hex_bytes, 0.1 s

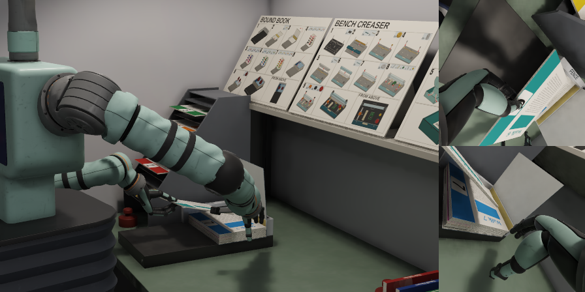R 95 599 1781, 11 94 32, 31 -34 89, 69, tips 13 -2 105, 18 80 105, 3 80 105. L -127 547 1859, 93 10 37, 9 -99 4, 0, tips 13 -34 104, 16 -45 104, 4 -44 104. Base. Camera 1507, 0 20 98, 100 0 0

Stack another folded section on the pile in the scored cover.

7FC7FE8008008008002308008008008008008008008008007E67E98E58278537F8FFF800800800800800800800800800800800800
